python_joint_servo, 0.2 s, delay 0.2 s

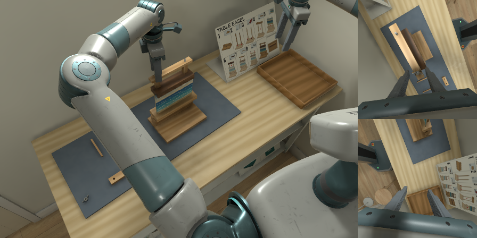R joints 104 50 -86 89 -81 105 145, 633 -365 390, -1 0 -100, 97 -25 -1, 69. L joints 114 23 -113 78 -67 82 135, 700 146 347, 1 0 -100, -100 7 -1, 54. Torso joints 772. Base. Camera 11 326 1061, 53 -21 -82, -37 -93 -1
right.servo_j([1.818, 0.879, -1.508, 1.554, -1.412, 1.825, 2.528])
right.gripper.move(0.069)
left.servo_j([1.985, 0.401, -1.971, 1.359, -1.164, 1.431, 2.354])
left.gripper.move(0.054)
torso.move(0.772)
base.move(0.000, 0.000, 0.000)

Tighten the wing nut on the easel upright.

right.servo_j([1.819, 0.879, -1.508, 1.553, -1.412, 1.826, 2.528])
left.servo_j([2.016, 0.388, -2.030, 1.357, -1.121, 1.395, 2.703])
left.gripper.move(0.000)
